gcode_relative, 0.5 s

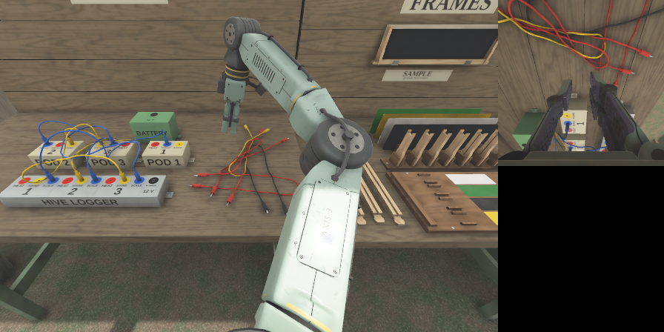R 841 59 164, 0 17 -98, -100 -1 -1, 26. Base. Head 0 40. Camera 241 0 501, 77 0 -64, 0 -100 0

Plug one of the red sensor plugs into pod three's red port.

G91 G1 X0.5 Y-1.5 Z-13.9 A0.0 B0.3 C-0.1 S25.9
